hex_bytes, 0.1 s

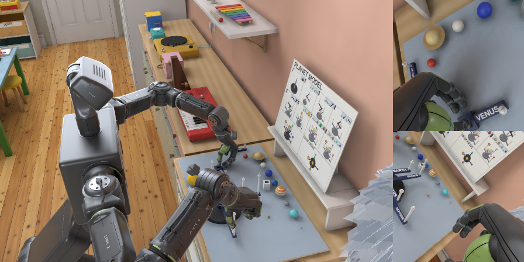R 80 785 761, 1 100 1, 78 -1 62, 43, tips 15 18 124, 23 76 126, 6 75 125, -10 40 66, -21 39 59. L 56 989 1271, -40 89 -21, -78 -45 -43, 16, tips 15 -32 124, 24 -62 125, 6 -62 125, -10 -40 63, -22 -40 55. Base. Camera 1802, -3 54 84, 100 5 0

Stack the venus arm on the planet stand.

8008008008008008008E48008008008008008008008008008008008008008008007FF7FC80684381480BD43800800800800800800800800800800800800800800800800800800
